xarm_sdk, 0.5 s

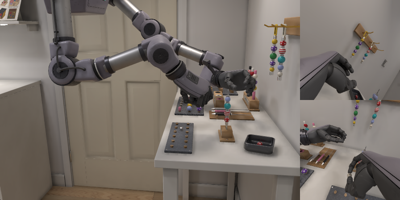R 477 -254 91, -1 44 -90, 99 -13 -7, 1, tips 15 35 108, 22 57 109, 5 43 68, -12 41 61, -27 38 55. L 620 -186 142, 0 -98 -19, -95 6 -29, 21, tips 15 -29 125, 22 -65 126, 5 -65 125, -12 -65 122, -32 -65 109. Base. Camera 481 -1140 338, -17 95 -25, 99 17 -2
right.set_servo_cartesian([477.4, -253.9, 91.0, -175.6, -25.5, 80.9])
right.set_gripper_position(7)
right.move_thumb(15.1, 34.6, 108.3)
right.move_index(21.8, 57.4, 109.4)
right.move_middle(5.0, 43.3, 68.5)
right.move_ring(-11.5, 41.2, 60.6)
right.move_little(-27.3, 38.5, 55.3)
left.set_servo_cartesian([619.5, -186.1, 141.9, -123.3, -69.4, -148.5])
left.set_gripper_position(183)
left.move_thumb(15.3, -29.0, 124.7)
left.move_index(22.0, -64.8, 125.5)
left.move_middle(5.0, -64.7, 125.4)
left.move_ring(-12.4, -65.1, 121.8)
left.move_little(-31.9, -65.2, 109.3)
base.move(0.0, 0.0, 0.0)

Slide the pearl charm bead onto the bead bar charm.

right.set_servo_cartesian([525.2, -301.8, 164.0, -175.5, -25.9, 74.2])
right.set_gripper_position(0)
right.move_thumb(16.2, 37.0, 106.7)
right.move_index(21.8, 55.6, 108.1)
right.move_middle(5.0, 43.3, 68.7)
right.move_ring(-11.4, 41.2, 60.9)
right.move_little(-27.1, 38.6, 55.3)
left.set_servo_cartesian([619.4, -186.1, 141.8, -123.4, -69.4, -148.5])
left.set_gripper_position(181)
left.move_thumb(15.3, -29.9, 124.2)
left.move_index(22.0, -64.7, 125.1)
left.move_middle(5.0, -64.8, 125.4)
left.move_ring(-12.6, -65.1, 121.8)
left.move_little(-31.8, -65.5, 109.3)
base.move(0.0, -0.1, 0.0)
